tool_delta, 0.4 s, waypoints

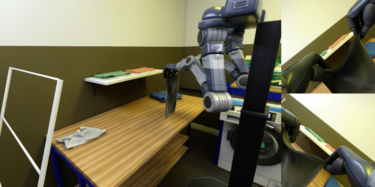R 309 158 1193, -49 83 25, -74 -55 38, 0, tips 14 40 125, 19 53 126, 5 51 125, -13 47 121, -27 49 109. L 191 186 1060, -32 83 45, 48 55 -68, 0, tips 15 -39 125, 21 -53 126, 4 -51 126, -13 -47 122, -27 -49 109. Base. Camera 1354, -1 28 96, 100 3 0

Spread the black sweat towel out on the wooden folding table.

R501483510503500500500t504532484i500480492m500492496r500501500l500500500 L502519516497500500501t504468484i499518492m501510495r500499500l499499501 B500500500
